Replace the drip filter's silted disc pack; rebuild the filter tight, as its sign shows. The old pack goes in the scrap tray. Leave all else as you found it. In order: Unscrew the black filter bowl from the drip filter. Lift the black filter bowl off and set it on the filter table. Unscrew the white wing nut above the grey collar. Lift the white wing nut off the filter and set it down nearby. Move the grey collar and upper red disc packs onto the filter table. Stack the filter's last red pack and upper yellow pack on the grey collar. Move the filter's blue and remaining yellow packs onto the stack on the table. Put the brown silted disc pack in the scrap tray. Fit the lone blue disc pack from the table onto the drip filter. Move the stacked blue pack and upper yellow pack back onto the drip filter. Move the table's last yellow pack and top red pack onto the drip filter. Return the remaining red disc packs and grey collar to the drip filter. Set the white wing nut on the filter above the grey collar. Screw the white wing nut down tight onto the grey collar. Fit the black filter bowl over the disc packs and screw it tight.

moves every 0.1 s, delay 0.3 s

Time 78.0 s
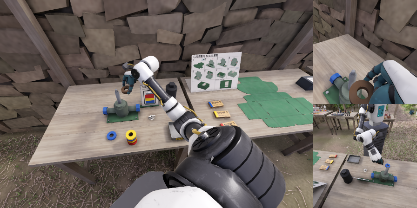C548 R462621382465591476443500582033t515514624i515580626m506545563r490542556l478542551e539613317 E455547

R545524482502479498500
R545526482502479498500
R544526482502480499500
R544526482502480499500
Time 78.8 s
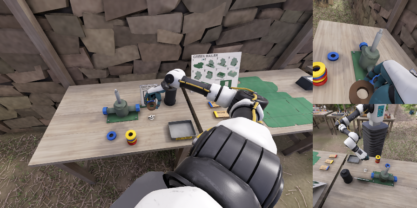C548 R498641368487594468408500538033t515514624i515580626m506545563r490542556l478542551e582582318 E455547

R543525481503479500500
R544525480503480500500
R545525480503479500500
R545525480503479500500
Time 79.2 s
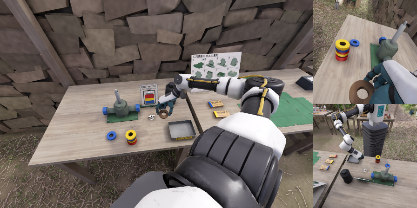C548 R516652361497595470401500512033t515514624i515580626m506545563r490542556l478542551e586570320 E455547

R540523482503481500500
R532518485502485500500
R520511490501490500500
R509504495
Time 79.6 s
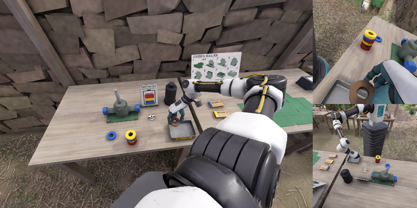C548 R533662355504597474401500484033t515514624i515580626m506545563r490542556l478542551e587568319 E455547

hold
hold
hold
hold
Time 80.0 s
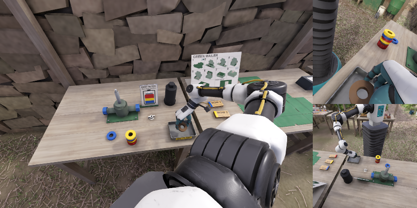C548 R543668351507597477405499470033t515514624i515580626m506545563r490542556l478542551e588572317 E455547

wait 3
R499511500
R499523501501500499500
R499530500
R499525500
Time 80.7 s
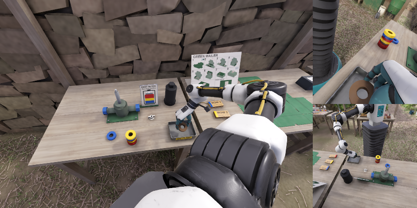C548 R543668351507597477405500470033t515514624i515580626m506545563r490542556l478542551e588572317 E455547

R499516499500500500500
hold
R499499499
hold
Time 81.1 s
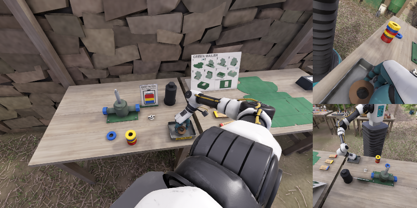C548 R543679351507597477405500470033t515514624i515580626m506545563r490542556l478542551e586589310 E455547

hold
Rt500509499i500491499
Rt500499500i500499500
R499497499t500498500i500502500
R499495500t500496500i500504500
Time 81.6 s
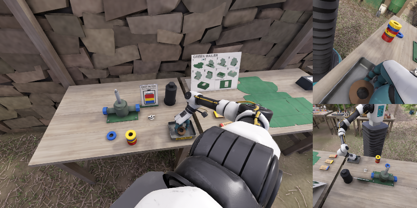C548 R543680351507597477405500470033t515514624i515580626m506545563r490542556l478542551e585591310 E455547

R500484500t500492500i500509500m500499503r500499502l500499501
R499472500m500499507r500497503l501497503
R495466500t500495500i500504500m500498507r500499506l500498505
R487470500499502500500m500500506r500499504
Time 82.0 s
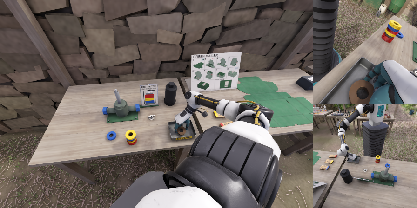C548 R543680351507597477405500470037t515511624i515582626m506545563r490542556l478542551e585591310 E455547

R472481501498505500500m500500505r500500503l500500502
R458491503497508499500r500500502l501500502
R446497504497510499500r500500502
R442499505497511499500r500500502
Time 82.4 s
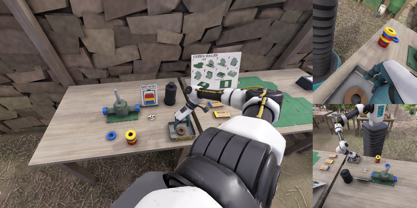C548 R541669352508597477405500470046t515504624i515589626m506543570r490540561l478539555e588576315 E455547

R439499505497511500500r500500502l500500502
R440500505496511500500r500500502
R440499505496511500500r500500502l500500502
R440500506496511500500
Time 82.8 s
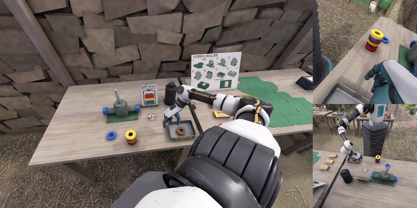C548 R523667353505596472402500482047t515504624i515589626m506543574r490540563l479539557e583590312 E455547

R440499506497511500500
R440500505497511500500
R440499502497511500500
R440500500497511500500
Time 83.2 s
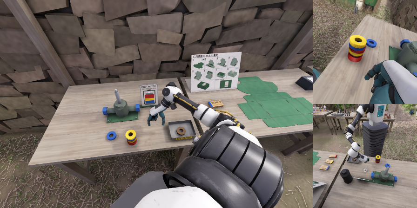C548 R499668355501594466400500497047t515504624i515589626m506543574r490540566l478539559e567609310 E455547

R442499497497511500500
R441499493497511501500
R442499488497511501500
R443499485497511501500
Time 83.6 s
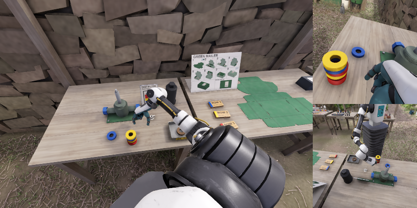C548 R476668356496592462401500512047t515504624i515589626m506543574r490540566l478539559e546620308 E455547

R445499481497511501500
R448499479497510501500
R457499480498508501500
R468499483499506501500
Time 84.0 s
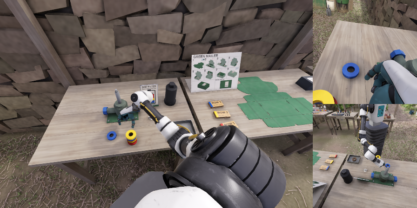C548 R453668353489590458403500526047t515504624i515589626m506543574r490540566l478539559e527625302 E455547

R484499490
R494499495
hold
hold
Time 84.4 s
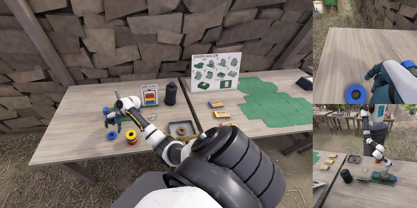C548 R436668346483589457407501537047t515504624i515589626m506543574r490540566l478539559e514627295 E455547

hold
hold
R501499498
hold
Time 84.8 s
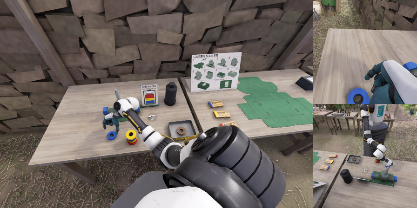C548 R434668345483588457407500538047t515504624i515589626m506543574r490540566l478539559e512628294 E455547

hold
R500498499
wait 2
R496512499
R493525499
R493532497
